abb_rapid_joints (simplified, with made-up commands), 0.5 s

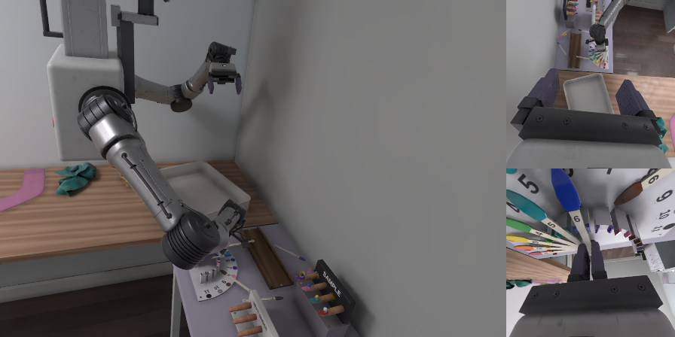R joints 42 56 -79 109 76 -87 52, 316 -290 848, -44 0 -90, 0 -100 0, 7. L joints 63 30 -30 114 -78 89 -19, 453 84 1306, -4 -80 -60, -100 8 -4, 94. Torso joints 435. Base. Camera 49 -1103 1614, 39 81 -45, 92 -36 14
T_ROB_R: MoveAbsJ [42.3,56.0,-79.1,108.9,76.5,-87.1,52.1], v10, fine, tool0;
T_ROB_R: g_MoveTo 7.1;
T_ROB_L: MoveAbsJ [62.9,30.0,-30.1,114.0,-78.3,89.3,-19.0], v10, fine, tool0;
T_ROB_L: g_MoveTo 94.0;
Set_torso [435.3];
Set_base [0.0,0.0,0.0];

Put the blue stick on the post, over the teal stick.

T_ROB_R: MoveAbsJ [42.3,56.1,-79.1,109.2,76.1,-86.9,52.4], v10, fine, tool0;
T_ROB_R: g_MoveTo 22.1;
